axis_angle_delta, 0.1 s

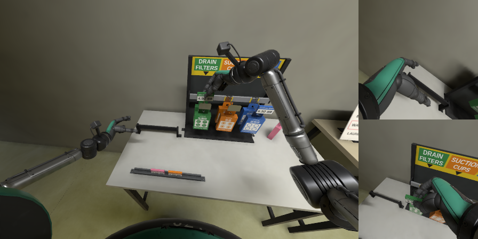R 536 -63 386, 2 49 -87, 100 -1 2, 4, tips 15 36 124, 24 55 126, 6 56 125, -10 42 56, -22 42 51. L 509 309 188, 60 -71 -38, -76 -65 1, 96, tips 15 12 123, 24 -105 125, 6 -107 125, -10 -40 66, -21 -39 59. Base. Head 6 43. Camera 87 8 652, 72 7 -69, 10 -100 0

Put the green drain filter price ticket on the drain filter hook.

right position: 0.8 -0.7 -0.6; rotation: -0.15 -0.70 -0.70 0.3; gripper: 0.0; thumb: 0.2 1.5 -0.5; index: -0.1 -0.7 -0.3; middle: 0.0 -0.5 -0.2; ring: 0.0 0.0 0.0; little: 0.1 0.0 0.0
left position: 0.0 0.0 0.0; thumb: 0.0 0.0 0.0; index: 0.0 0.0 0.0; middle: 0.0 0.0 0.0; ring: 0.0 0.0 0.0; little: 0.0 0.0 0.0
base: 0.0 0.0 0.0
